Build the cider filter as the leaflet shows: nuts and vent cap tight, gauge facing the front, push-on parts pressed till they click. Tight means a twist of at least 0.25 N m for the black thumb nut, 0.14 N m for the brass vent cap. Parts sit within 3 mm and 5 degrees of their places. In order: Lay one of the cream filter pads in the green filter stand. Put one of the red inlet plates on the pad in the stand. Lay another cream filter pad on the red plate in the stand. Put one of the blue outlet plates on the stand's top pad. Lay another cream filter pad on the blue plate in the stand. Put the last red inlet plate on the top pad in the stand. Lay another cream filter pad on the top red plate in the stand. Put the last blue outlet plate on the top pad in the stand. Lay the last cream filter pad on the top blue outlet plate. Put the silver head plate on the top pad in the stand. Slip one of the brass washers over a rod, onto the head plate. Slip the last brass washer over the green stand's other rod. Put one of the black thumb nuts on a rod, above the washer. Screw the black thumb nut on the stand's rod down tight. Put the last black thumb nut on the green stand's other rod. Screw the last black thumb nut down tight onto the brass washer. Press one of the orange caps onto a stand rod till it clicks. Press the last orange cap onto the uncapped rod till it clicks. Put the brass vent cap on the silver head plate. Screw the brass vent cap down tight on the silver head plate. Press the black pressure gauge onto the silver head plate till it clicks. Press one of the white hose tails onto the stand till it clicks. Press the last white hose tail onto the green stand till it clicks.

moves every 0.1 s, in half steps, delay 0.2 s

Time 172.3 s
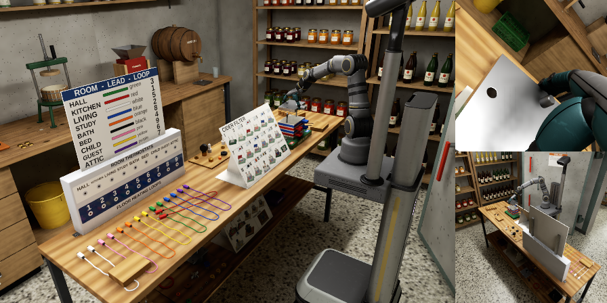C525 R589649708503600504430499571080t513487602i519595600m504597602e639576622

R502504500498502500500
R502506498496504500500
R502506498t498535503
R502504498
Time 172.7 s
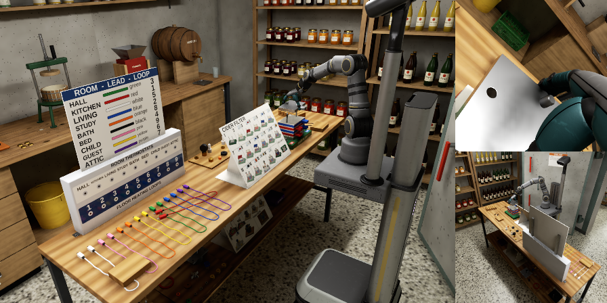C525 R589650708503600503431499572080t513487602i519595600m504597602e639576623

hold
R500498500
hold
hold
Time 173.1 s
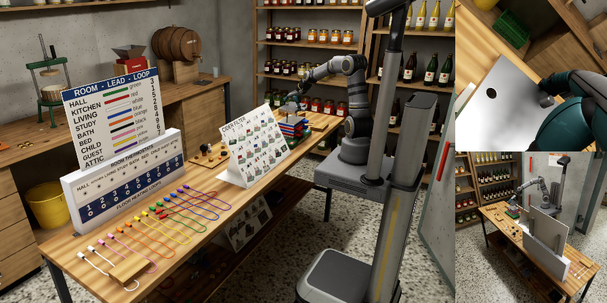C525 R589651708503600502431500573080t513486601i519594601m504597602e639576623

R500498500500502502500t499535503m499476503
R500500502
R500506502
R500510502500500502500
R500510500
R500508500
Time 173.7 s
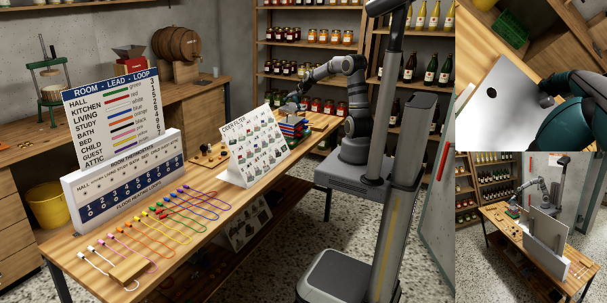C525 R589652708502600502432500573080t514486601i519594601m504596603e639576624

hold
hold
hold
R500504500
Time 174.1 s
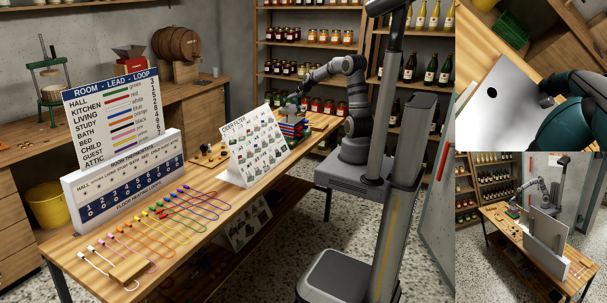C525 R589654708501600502432499573080t514486601i519594601m504596603e639576625

R500516500t498534503i499468505m500476502
R500534500502500498500
R500550498
R500554498
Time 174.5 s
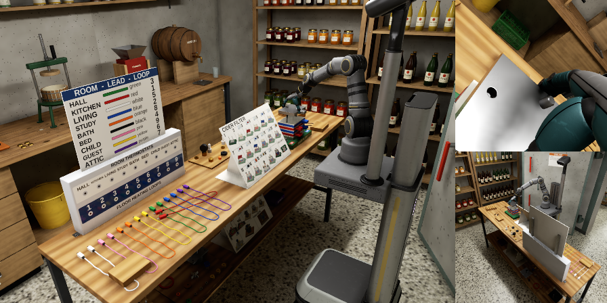C525 R589655708501600502432499573080t514486601i519594601m504596603e639577625

R500548498502500498500
R500534498
R500536500t501542502i499471505m499481502
hold
